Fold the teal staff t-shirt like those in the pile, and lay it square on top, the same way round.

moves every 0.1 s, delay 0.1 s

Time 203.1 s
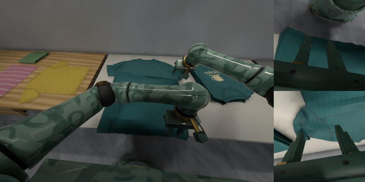C552 R570599372504587550400500508059e606548284 L540606272498597474400500508030e470565297

B513481501
R502501501 B516475501
B518472501
B518472501
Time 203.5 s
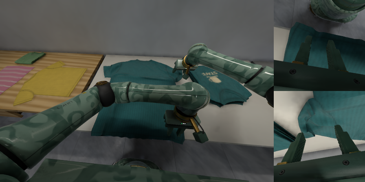C552 R570599372505587550400500508059e606548284 L540606272498597474400500508030e470565297

B516476501
B512482500
B506490500
hold
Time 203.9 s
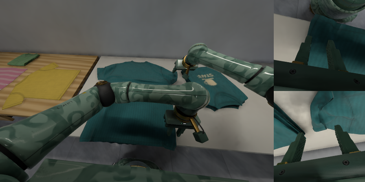C552 R570599372504587550400500508059e606548283 L540606272498597474400500508030e469565297

hold
hold
hold
R496500500500500497500
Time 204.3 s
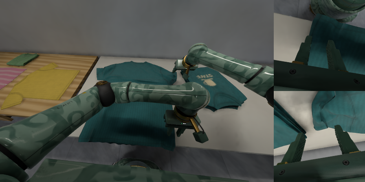C552 R570599372505586550400500508059e606548284 L540606272498597474400500508030e470565298

R490499499499500493496
R485499500499500488500 L500500500
R484500501499500485500
R486500502499500484500 L501501499
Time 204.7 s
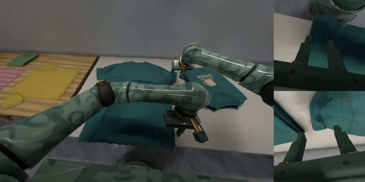C552 R567599372513586549401510508055e602548287 L540606272498597474400500508030e470565298

R489501503499500484494 L500502499
R491502504499500484500 L500503499
R493501504498500485497 L501503499
R495502504498500485500 L501504499
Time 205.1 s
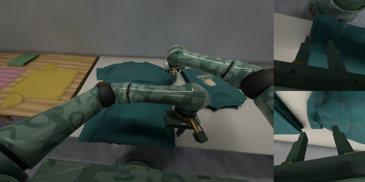C552 R561600374533581548406533508049e590547293 L540607272498597474400500508030e470566297

R497502505499500484497 L501504499
R498503506499499484500 L501505499
R499504506499499484497 L501505499
R500504506499500484500 L501505499
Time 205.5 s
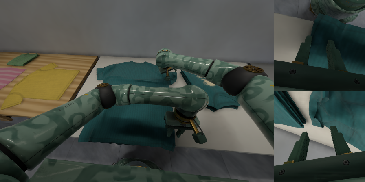C552 R560601376551573546416554507043e578548297 L541609272498597474400500508030e471567296

R501505507499500485496 L501506499
R507509509500500490500 L501509499
R512512510500500496500 L501511498
R510509506e493497501 L501508498
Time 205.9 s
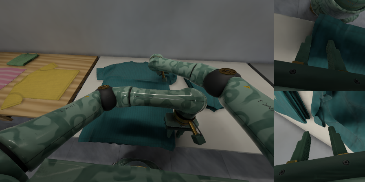C552 R561604380565562545429570506036e566552298 L541612272498597474400500508030e471569295

Re496487503
R500499500e497484503
Re495486503
Re494486502
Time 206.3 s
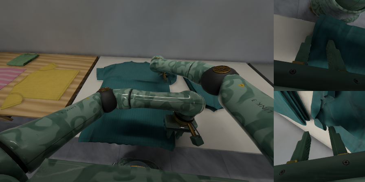C552 R564607382565561545430571506036e563549299 L542614271498597474400500508030e471570295

R504501502500500500497e494491501 L500501499
R511507506e494504499 L500505499
R515513509e493513497 L500508499
R514513508e493514498 L500507499
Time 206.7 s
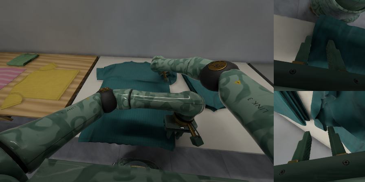C552 R566608383565561545430571506033e561546300 L542615271498597474400500508030e471571294

R508508505e494510498 L500505499
R504503502
L500500499500500500497
R500500500
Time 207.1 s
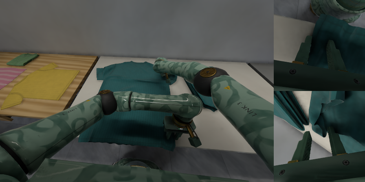C552 R570613386565561544430571506033e558551299 L542618271498597474400500508030e471573293

hold
hold
L500499500
hold
hold
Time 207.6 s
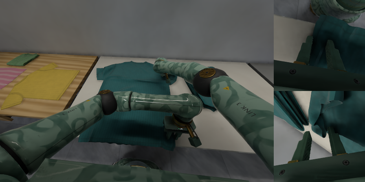C552 R570613386565561545430571506033e558551299 L542618271498597474400500508027e471573293

hold
R501497501 L498500500
R503496502 L497501500
R504497502 L497502499
R504499502 L498502499
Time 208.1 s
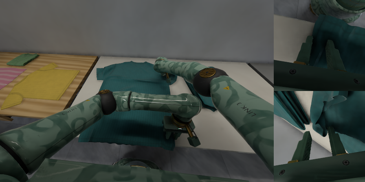C552 R571612386565561545430571506033e558551299 L541618271498597474400500508027e470573293

hold
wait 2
R500499500
hold
R500500500501500502500
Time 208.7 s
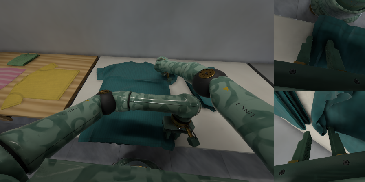C552 R572612387565561545430571506033e557552299 L541618271498597474400500508027e470573294

R500501499501499504500
R501501499502499508500e524493501
R501501499503499511500
R501501499504498513500
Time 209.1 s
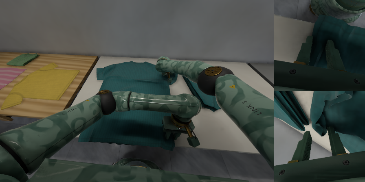C552 R572612387561564546425566506033e563550299 L541618271498597474400500508027e470573294

R500501499504498514500 L499502500
R500501499504498514500
R500502499503499514500
R501503499502499514500
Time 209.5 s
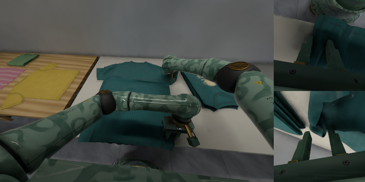C552 R572613387546572552414550507033e575545298 L541618271498597474400500508027e470573294

R501504499502499514500
R501504499502500513500
R501503499502500510500
R500502499501499506500
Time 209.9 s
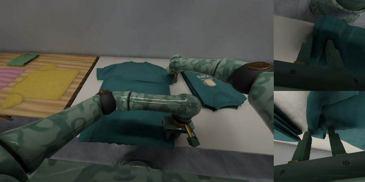C552 R572614387530578555405531508033e584544296 L541618271498597474400500508027e469573294

hold
hold
hold
R501499500
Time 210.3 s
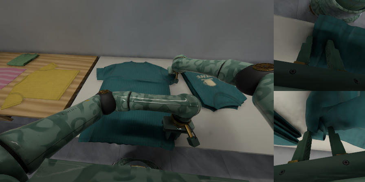C552 R572615386526579556404526508033e587545295 L541618271498597474400500508027e470573294

R501499500500500500493 L499502500500500500495
R500501502
R499502503500500500492 L498502500500500500494
R498502502 L497502500
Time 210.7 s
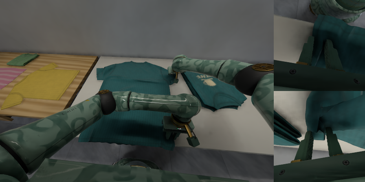C552 R572615387525579556404526508020e586545295 L541618271498597474400500508017e469573294

R496501501500500500494 L497502500500500501496
R496501500 L497502500
R497500500500500500493 L497502500500500500494
R496501500500500500493 L496502500500500500494
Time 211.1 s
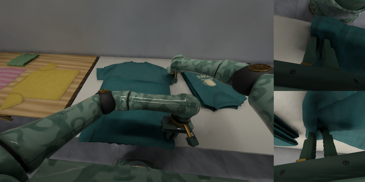C552 R571616388526579556404526508004e585546296 L540618271498597474400500508004e469573294

R496501500500500500495 L496503500500500500495
R497500500
hold
hold
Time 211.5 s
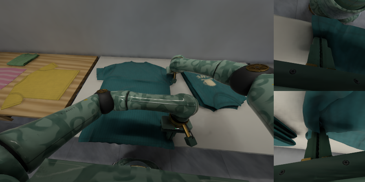C552 R570616388526579556404526508002e584546296 L539618272498597474400500508002e468573295

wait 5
R500495499501500501500 L499501500e499504498
R499489499502500502500 L499500500
R499482499503500504500 L499498499
R497477499504500505500 L499496499500500499500
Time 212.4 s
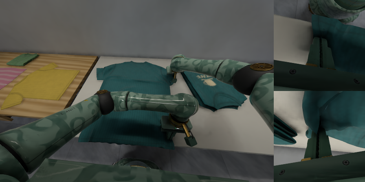C552 R569614387524579557403524508002e586545295 L539618271498596474400500508002e468574294

R495475499504499505500e513484496 L499494499500500496500
R493476500504499504500 L498493500500500494500
R490477500505499504500 L496493500499500493500
R488478500505499504500 L496494500499500492500
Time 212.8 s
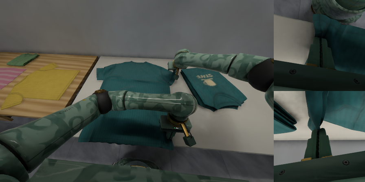C552 R567604387518577562402517508002e591538294 L538616271503597474400505508002e465574295

R486478500504500503500 L495494500499500491500
R484480500504500502500 L494494500499500491500
R481481502504500502500 L494495500499500491500
R481483503503499502500 L494495500499500491500
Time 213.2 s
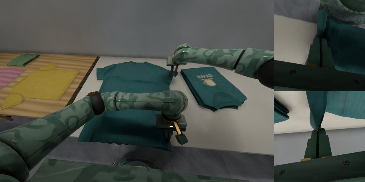C552 R561594387515573567401512508002e593535293 L536613272515595473402518508002e457578295

R480486502503499502500 L494496499500500491500e480516493
R479487502503500502500 L493496500500500490500
R478487503503500501500e487493505 L492496500499500490500
R477488503e484492506 L492496500499500490500
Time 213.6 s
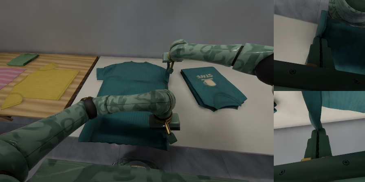C552 R553588388512570570401509508002e590532294 L533611272529592472406532508002e448584292

R477491502501500500500 L491497500499500490500
R478492502502500500500 L491497500499500491500
R481494502 L493498499499500493500
R486496501501500500500 L495499499500500495500
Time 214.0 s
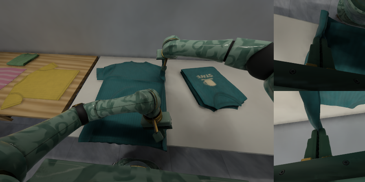C552 R543584389512569572401508508002e583530297 L530609272542586471411546507002e439590288

R493498500 L498499500500500497500
hold
hold
L500500499
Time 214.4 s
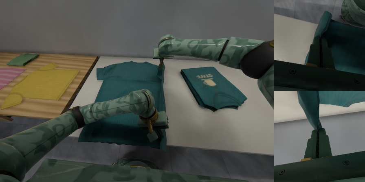C552 R539583390512568572401508508002e580530298 L528609272546584470414550507002e436592286

hold
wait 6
L502499499 B500501500
L504499499 B500504500
L506500499 B500506500
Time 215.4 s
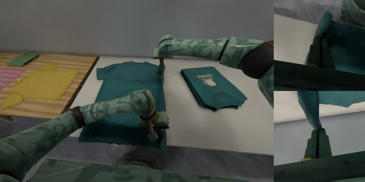C552 R539583390512568572401508508002e580530298 L529609272546584470414550507002e436592286

L507500499 B500508500
L510499499 B500510500
L512499498 B500511500
L512500498e513502497 B500512500
